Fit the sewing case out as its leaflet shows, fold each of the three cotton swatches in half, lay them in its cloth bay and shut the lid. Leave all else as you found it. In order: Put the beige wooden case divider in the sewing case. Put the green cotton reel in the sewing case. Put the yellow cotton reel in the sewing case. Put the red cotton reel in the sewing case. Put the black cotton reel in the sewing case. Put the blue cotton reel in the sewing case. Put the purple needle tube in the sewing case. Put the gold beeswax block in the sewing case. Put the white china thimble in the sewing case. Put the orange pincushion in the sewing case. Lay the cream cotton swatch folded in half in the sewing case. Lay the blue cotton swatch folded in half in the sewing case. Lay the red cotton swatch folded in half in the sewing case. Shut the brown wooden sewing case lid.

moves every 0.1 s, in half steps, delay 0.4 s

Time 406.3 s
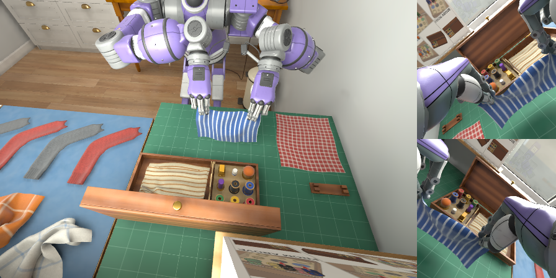C554 R493613361500599486499486401000t515532624i522544623m506544624r490543556e421587409 L531614357497599487524513596000t516462627i524451625m508451626r490457556e592608424

R441494479504500500500 L442496480504500500500
R438496478504500500500 L441496479504498500500
R441496479504500500500 L441496479503498498500
R440496477506500501500 L441496479504498500500
R442496476507500500500 L443496478506498498500
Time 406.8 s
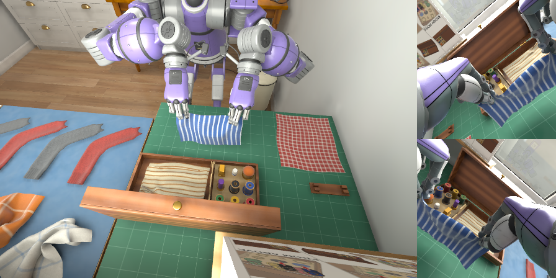C554 R477611355500599489499489401000t515532624i522544623m506544624r490543556e409587413 L515612352497599490523510597000t516462627i525451625m508451626r490457556e577608411

R441498471507500500500 L444498472506500498500
R443500468507500500500 L445500466506500498500
R450502463507500500500 L451502465506500498500
R458504461507502500500 L459506462506500498500
R465508461504502500500 L468508461504500500500e460480486
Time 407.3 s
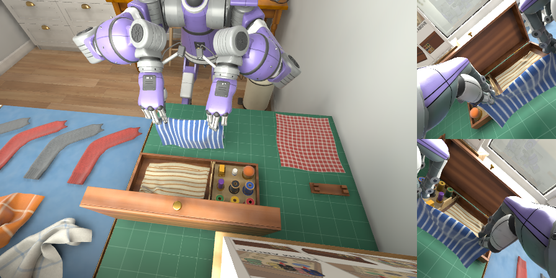C554 R461610349500600494499494400000t515532624i522544623m506544624r490543556e402587416 L500611346499600495522505598000t516462627i525451625m508451627r490457556e562605403

R477508467504500500500 L477508467504500500500
R485506476 L486506478
R492502488 L492504488
R498502497 L498502497
hold
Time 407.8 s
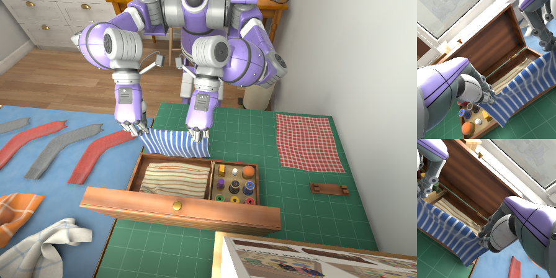C554 R451611340500600501499501400000t515533624i522544623m506544624r490543556e402587416 L490613336500600501521499598000t516462627i525451625m508451627r490457556e549600398

hold
R500500500
hold
hold
hold
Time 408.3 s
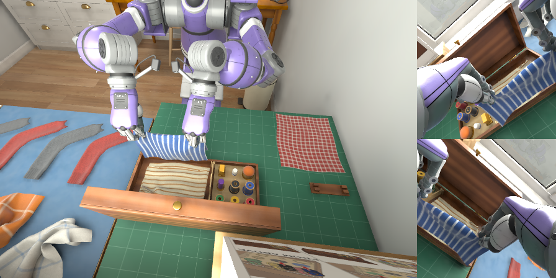C554 R450612338500600501499501400000t515533624i522544623m506544624r490543556e402587416 L489613335500600501522499598000t516462627i525451625m508451627r490457556e548600398

hold
hold
hold
hold
hold
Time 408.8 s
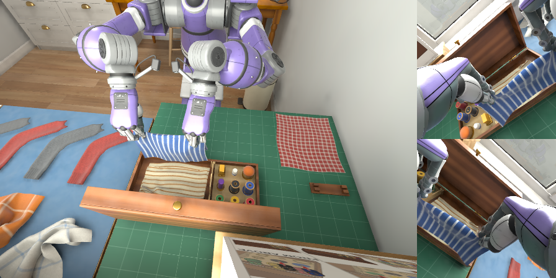C554 R450612338500600501499501400000t515533624i522544623m506544624r490543556e402587416 L489613335500600501522499598000t516462627i525451625m508451627r490457556e548600398

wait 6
R499504503 L501504502
R500510504 L500510504
R502516506503500501500 L500516504
R500520504 L499520503
R500520500500500500500 L501520497
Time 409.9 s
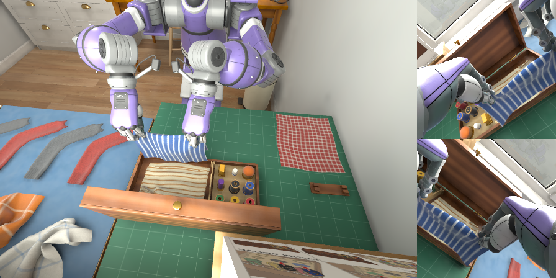C554 R450612338500600501499501400000t515533624i522544624m506544624r490543556e402588416 L489614335500600501522499598000t516462627i525451625m508451627r490457556e548600398

R498522494 L500520493
R498520489 L500518488
R499518487 L499518487
R499516484 L497516485
R499516484 L497514485
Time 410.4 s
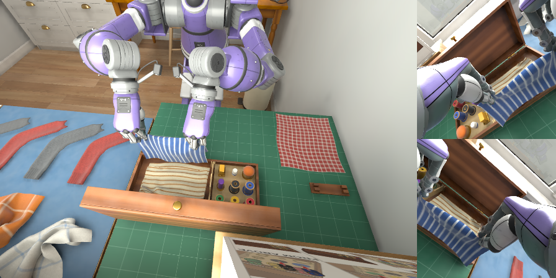C554 R450617339500600501499501400000t515533624i522544624m506544624r490543556e402590416 L489618335500600501521499598000t516462627i525451625m508451627r490457556e549603399

R498514482497500499500 L496512483498500501500
R498512482 L498514482
R498512482497500499500 L498514482497500499500
R498512482496500500500 L498512482496500500500
R496514483 L499512484
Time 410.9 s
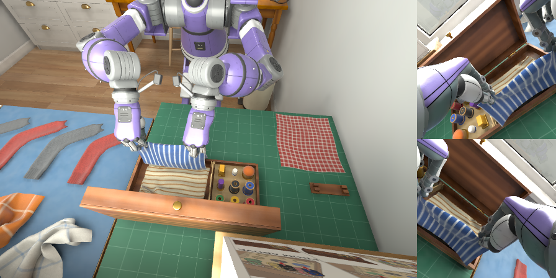C554 R450621335500600501499501400000t515533624i522544624m506544624r490543556e404592416 L488622331500600501522499598000t516462627i525451625m508451627r490457556e547604399

R499510487 L499510487
R500508488498500501500 L498508489498500501500
R499504491 L499504491
R500504496 L500502496
hold
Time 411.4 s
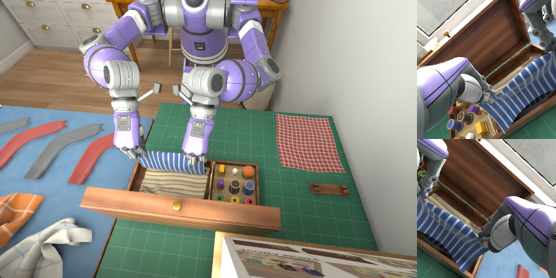C554 R449624330500600499499499400000t515533624i522544624m506544624r490543556e406594415 L488626327500600499522501598000t516462627i525451625m508451627r490457556e545605399

R500500500 L500500500
hold
hold
hold
hold
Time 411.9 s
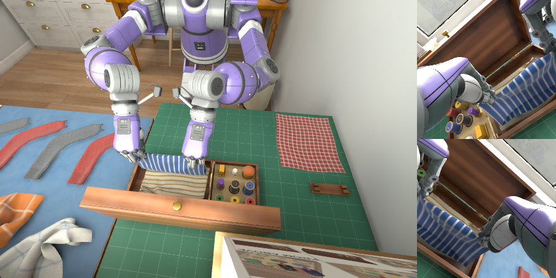C554 R449625329500600498499498400000t515533624i522544624m506544624r490543556e406594414 L488626326499600499522502598000t516462627i525451625m508451627r490457556e545605398

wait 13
R500498504 L500500504
R501500509 L501500509
R502504511 L502504511
R500510507 L500510507
R499516498 L499514498
R498518489 L499516491
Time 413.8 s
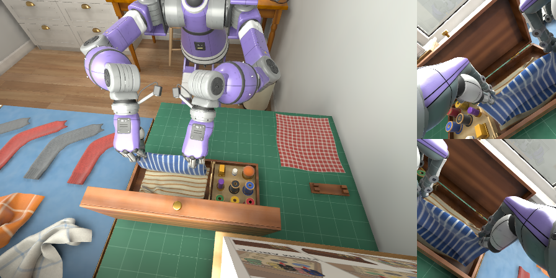C554 R449625330500600498499498400000t515533624i522544624m506544624r490543556e406594415 L488626326499600498522502598000t516462627i525451625m508451627r490457556e546605399

R499516484499500498500 L499516487499500498500
R498514482497500499500 L499514484497500499500
R498512482 L498512482
R498512482497500499500 L498514482498500501500
R498512482497500499500 L498512482497500502500
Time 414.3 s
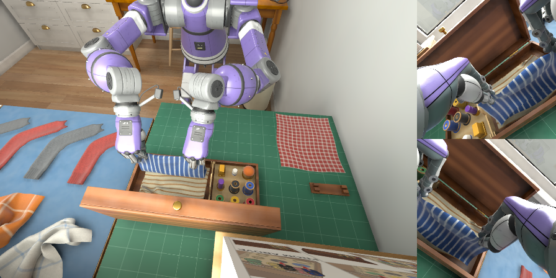C554 R449628329500600498499498400000t515533624i522544624m506544624r490543556e406596415 L488630326500600498521502598000t516462627i525451625m508451627r490457556e545607399

R498514482496500500500e507498496 L498514482496500500500
R498514482 L498514482
R498514482497500499500 L497514485497500499500
R499514484497500499500 L497512485497500502500
R499512487496500500500 L499512487497500502500
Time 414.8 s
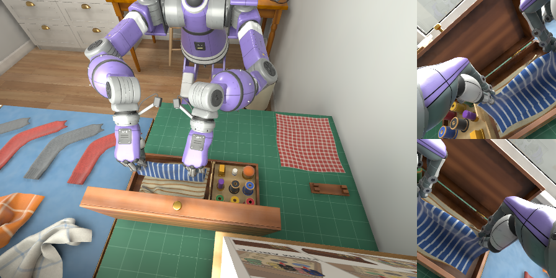C554 R448632324500600495499495400000t515533624i522544624m506544624r490543556e408597414 L487633321499600496522504598000t516462627i525451625m508451627r490457556e543608399

R498508489 L501508490
R498506494 L500506493497500499500
R500504496 L500504496
hold
hold
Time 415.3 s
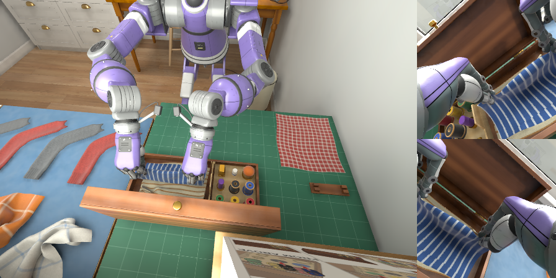C554 R448635320500600493499493400000t515533624i522544623m506544624r490543556e411598413 L487636317498600494522506597000t516462627i525451625m508451627r490457556e541608399

hold
hold
hold
hold
hold
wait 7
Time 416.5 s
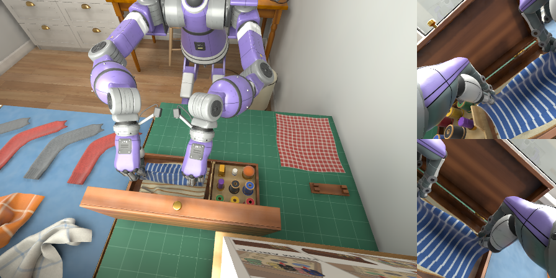C554 R448636320500600493499493400000t515533624i522544624m506544624r490543556e411598413 L487637317498600493522507597000t516462627i525451625m508451627r490457556e541608399

hold
hold
hold
R500504496 L500504496
R500510488497500499500 L498510489
R499518484 L497514485
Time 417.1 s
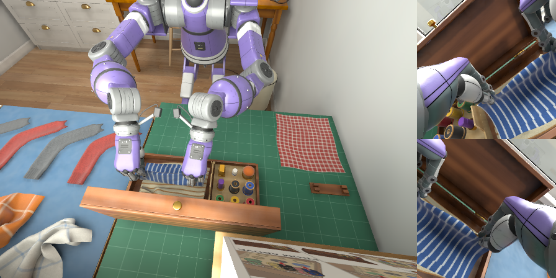C554 R448635320500600493499493400000t515533624i522544624m506544624r490543556e411598413 L487637317498600493522507597000t516462627i525451625m508451627r490457556e541608399

R497522481496500500500 L498520482498500501500
R497524481496500500500 L500522481
R500524481496500500500 L498524482496500500500
R498524482493500500500 L498522482
R496526483 L497524485
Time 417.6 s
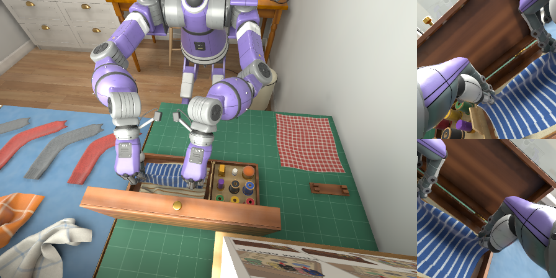C554 R447639316500600491499491400000t515533624i522544624m506544624r490543556e413599412 L486639314498600493522508597000t516462627i525451625m508451627r490457556e539608399

R497522488496500500500 L499518487498498501500
R500512493 L499512491
R501506497 L501506497497500499500
L500502500
hold
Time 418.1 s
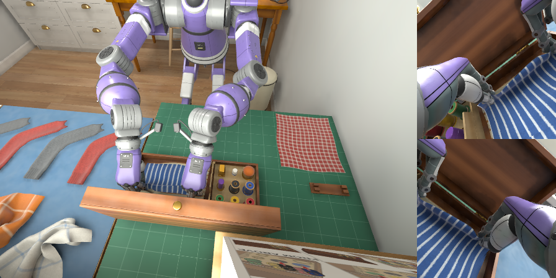C554 R447645312500599487499487401000t515533624i522544623m506544624r490543556e417602412 L486645309498600491521509597000t516462627i525451625m508451627r490457556e535609399

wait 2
Rt501514496i499497499m500497498r500500501 Lt501477492i497508497m497509495
Rt501507498i501506501m501506500r500498504 Lt500489496i499498500m498499497r500501504
Rt500499500i502516502m501517501r500498508 Lt500503497i500489500m499489499r500501505
Rt500496501i502517502m500519502r500500507 Lt500509498i500485501m500485500r500503507
Rt499493501i500516501m500515501r500499506 Lt500512498i500484500m500486500r500502507
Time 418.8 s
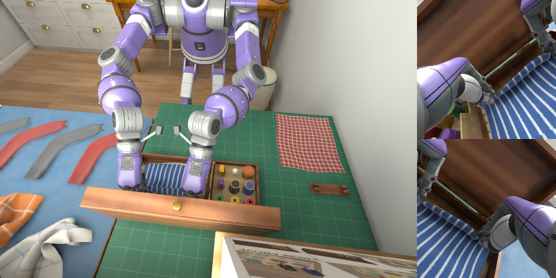C554 R447646311500599486499486401000t515533624i523544624m506544624r490543556e417603412 L486646309498599490521511597000t516462627i525451625m508451626r490457556e535610399

Rt500496501i499508500 Lt500508500i499491499m499493500r500501505
Ri499503499m500502500 Li499498499m500499500
Lm500501500
hold
hold
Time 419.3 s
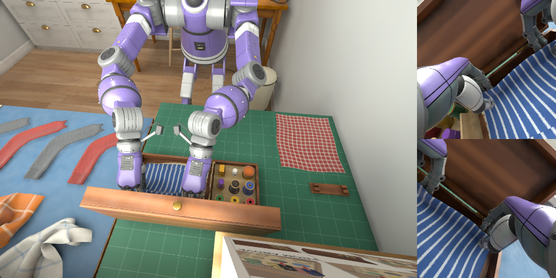C554 R447646312500599486499486401020t515529624i524564626m506564625r490541565e417603412 L486646309498599490521511597021t515471624i524435626m506435625r490460565e535610399

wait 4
R500490500 L499488498
R500476500 L501476497
R499462503 L500464500501500502500
R502456506504500500500 L499458503503500501500e505474492
R502454511507500500500 L501454509
R505454518507500500500 L503454512503500498500
R505458526504500500500 L504458521504502500500
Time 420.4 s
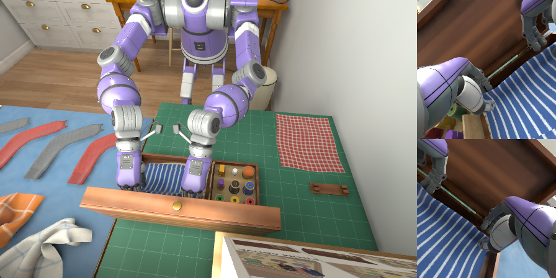C554 R447642312500599486499486401021t515529625i523565625m506565625r490540566e417601411 L486643309498599490521511597020t515471624i523436625m506436625r490460566e535608398

R506464532504498500500e474482507 L506462527
R506472532e474484507 L508470531
R506478532503498501500 L508476531502502499500
R504486528503498501500 L507484526
R504490521 L505488518
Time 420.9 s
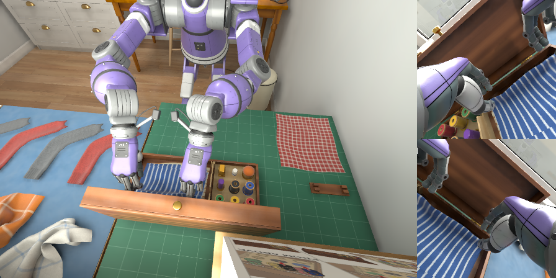C554 R448631316500600490499490400021t515529625i523565625m506565625r490540566e413596412 L486631312498600492522508597020t515471624i523436625m506436625r490460566e539603397

R502496511 L502494511
hold
R500500500
hold
R500502500t500504500i500499501m500497500 L497502499t500498500i500502500m500502500
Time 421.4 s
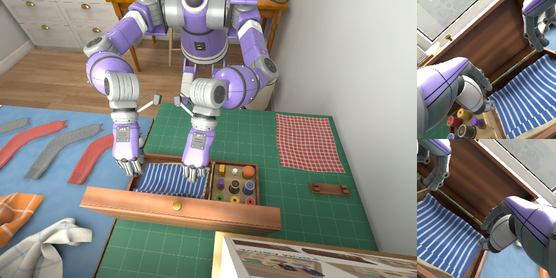C554 R449627323500600492501492400021t515529625i523565625m506565625r490540566e408595414 L488626319498600493523508597020t515471624i523436625m506436625r490460566e544604398

R500514496t500506500i500497501m500495500 L495514496t500495500i500504500m500505500
R502528492499498498500t500506500i500496500m500495500 L493528493498502501500
R501546487497496499500i500494500m500495500 L492546488497504502500t500496500i500504500m500505500
R501558483496498500500t500504499i500497499m500498499 L490558485494502502500t499500500i501500500m499500500
R501562483493500500500t500509497i499495498m500496498r500500498 L492562484494502502500t500495499i500502500m500502499r500500499
R499560484493500500500t500502500i500499500m500499500r500500501 L495560484494500502500t500499500m500501500r499500500
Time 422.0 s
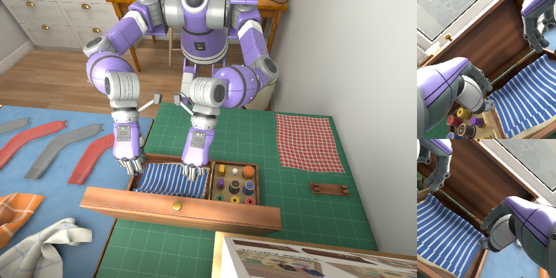C554 R449628323500600492501492400014t515533625i524563626m506561625r490540566e409596414 L488628319498600493523507597015t515468624i523438625m506439625r490460566e543605398

R497546488493500500500t500505498i500497499m500497499r500500499 L499546487494500502500t500497499m500502500r500500499
R498532489t501508497i500495499m499495499r500500497 L499534491496500500500t501492498i499504499m500504499r500500498
R499518491496500500500t500496501i500500501m500501501r500500501 L499516491496500500500t500499500i500501500m500501500r501500500
R501510490496500500500t499493502r500500502 L500510488496500500500t500495499i500503499m500502499r500500499
R497508485494500499500 L499508484494500502500t499503501i501499500m500499500r500500502
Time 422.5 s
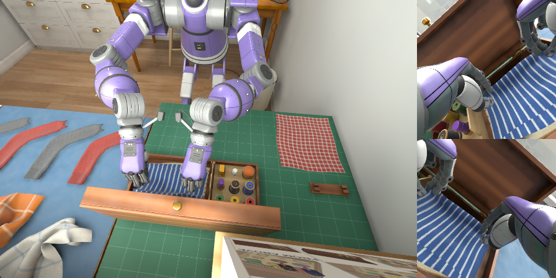C554 R449643319500599488503488401002t515540623i523558625m506557624r490540565e411604414 L486643315497599488525512596007t515464624i523441625m506442625r490460566e541612400

R497510481493500500500 L498510482494500502500t499503501i501499501m500498501
R496512479493500500500 L499512479494500502500m500498501
R499512479493500500500 L499510479494500502500
R498508482 L498508482494500502500
R500504488 L498506489
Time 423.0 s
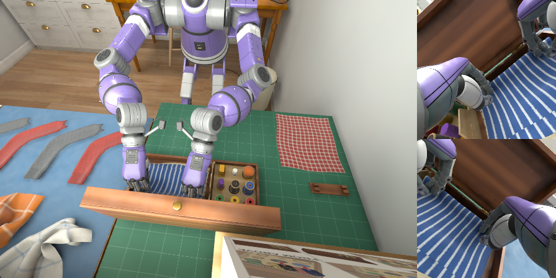C554 R449647315501599483502483401006t515537624i523557626m506557625r490540566e413606414 L486647311496599484525517596002t515460623i523444624m506444624r490460565e540614401

R498502494498500501500 L498504494
hold
hold
hold
R501486502e493484497 L501486502
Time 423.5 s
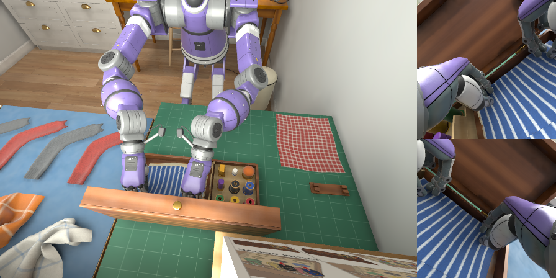C554 R448649311501598480502480402006t515536624i523557626m506557625r490540566e416607413 L485649307495598480525521595006t515463624i524442626m506443625r490460566e537614400

R500470504502500499500e491480497 L502470503503500501500
R501450509506500498500e492474495 L503452508504500500500
R503444515509502499500e494470494 L503446512508500497500
R507440522510504501500 L505442518511500498500
R510444530513504501500 L506444524512500497500
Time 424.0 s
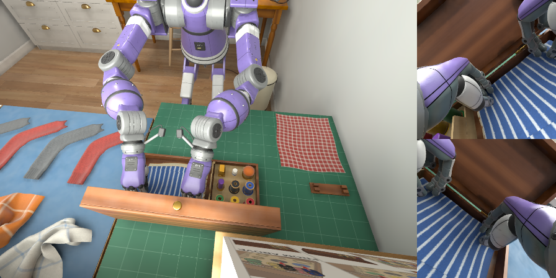C554 R448647311500598479503479402006t515536624i523557626m506557625r490540566e414604413 L485647307495598480524521595006t515463624i524442626m506443625r490460566e538612400

R513452539513502501500 L511450531512502497500e520472494
R514456541512502500500 L513456535509502496500
R511470536509502499500 L512468530508502497500
R509482525 L510482522506502498500
R504494514503500501500 L505492511
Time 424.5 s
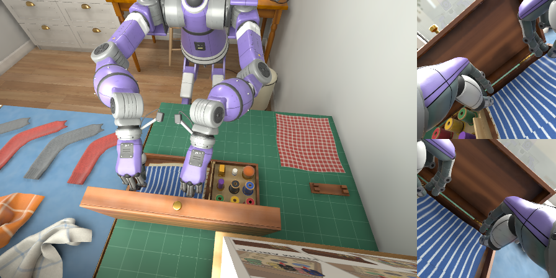C554 R450633317500599487500487401006t515536624i523557626m506557625r490540566e412597412 L486634312497599488525512596006t515463624i524442626m506443625r490460566e540606398

hold
L500500500
hold
R504500502t500498500i500502500m500502500 L503500501t500503500i500498499m500497500
R518500510500504500500t500492500i500508500m500508500 L516500502500504500500t500509500i500492499m500492500
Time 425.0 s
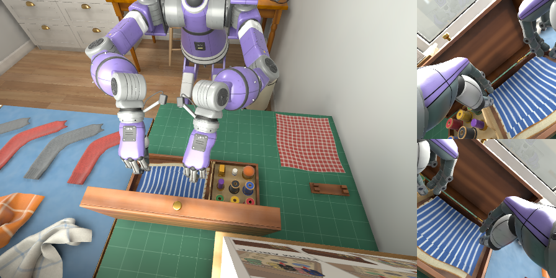C554 R452628324500600492499492400006t515536624i523557626m506557625r490540566e410595413 L489628318498600493527508596006t515463624i524442626m506443625r490460566e544604398

R535502518500510500500t500487500i500513500m500513500 L529502505502508499500t500514500i500487500m500487500
R555504529502516499500t500488500i500512500 L547502506503512501500m500489500
R570504538502518499500m500507500 L556504506501514502500
R577504541503520501500e539496487 L562504508500516500500
R577502541501520502500 L563504509502516499500
R577502541501520502500 L565504508502516499500
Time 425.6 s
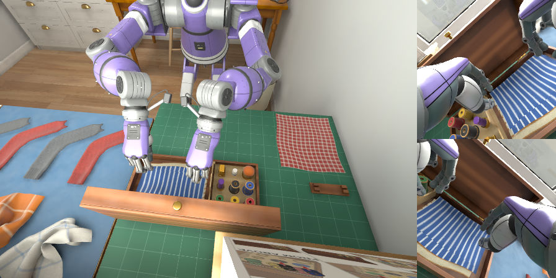C554 R457628326500600493495493400025t515527624i523567626m506567625r490540566e412596412 L493628318498600494530507595026t515473624i524433625m506433625r490460566e549605399

R577504541502520499500 L565504508502516499500
R569504536502518499500 L558502508500516500500
R562504534500516500500 L550502508501514502500
R549502528501512502500 L539502506503510501500
R536502519503510501500 L531502504502506499500
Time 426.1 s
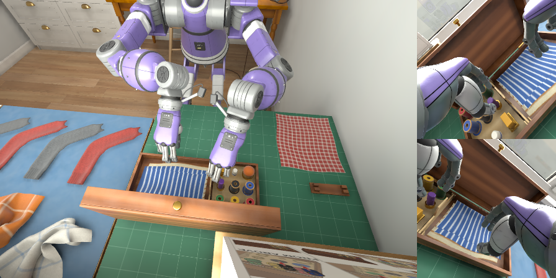C554 R477629337499600494477494403034t515522624i523572626m506571625r490540566e424596409 L509629321498600495543506590034t515478624i524429625m506429625r490460566e562607403

R517500508 L516502502
L504500500500502500500
hold
R500500500
B500500501
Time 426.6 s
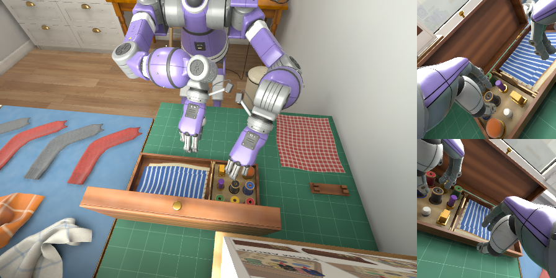C554 R490629345498600495465495407034t515522624i523572626m506571625r490540566e435596407 L520629322497600495552505585034t515478624i524429625m506429625r490460566e568608406

B500500508
B500500520
B500500536
B500500549
B500500561
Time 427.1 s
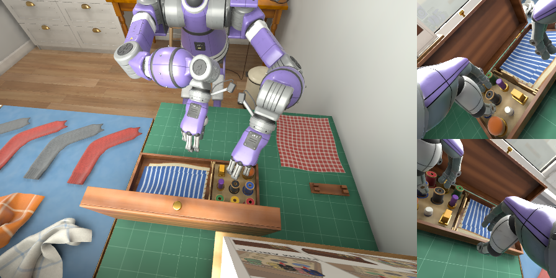C554 R490629345498600495465495406034t515522624i523572626m506571625r490540566e435596407 L521629322497600496552505585034t515478624i524429625m506429625r490460566e568607406

B500500567
B500500573
B500500577
B500500574
B500500569
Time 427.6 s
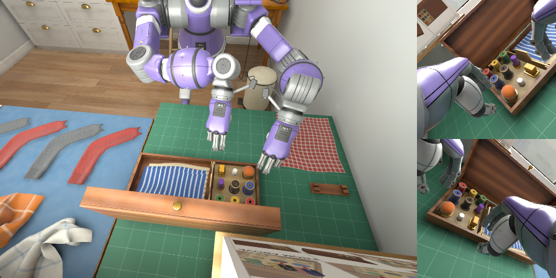C554 R516629347499600495481495402034t515522624i523572626m506572625r490540566e454596399 L549629329498600495538505592034t515478624i524429625m506429625r490460566e584607422

B500500560
B500500551
B500500537
B500500523
hold
